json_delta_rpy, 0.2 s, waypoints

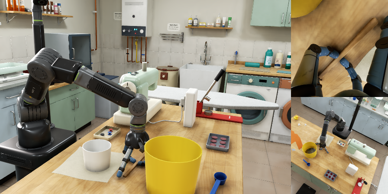R 549 -20 -2, 0 0 -100, -98 20 0, 11, tips 0 -14 131, 116 0 128, 0 13 129, -114 -1 130. Camera 869 -849 529, -32 91 -27, 94 34 3

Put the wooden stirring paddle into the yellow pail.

{"arm": {"position": {"x": -1.4, "y": -0.4, "z": 1.0}, "rotation": {"roll": 0.0, "pitch": 0.1, "yaw": -0.2}, "grip": 0.00, "thumb": {"thumb_x": 0.0, "thumb_y": 12.7, "thumb_z": -9.3}, "index": {"index_x": -1.4, "index_y": 0.0, "index_z": 1.3}, "middle": {"middle_x": 0.0, "middle_y": -18.4, "middle_z": -13.3}, "ring": {"ring_x": -3.9, "ring_y": 0.4, "ring_z": -4.0}}}
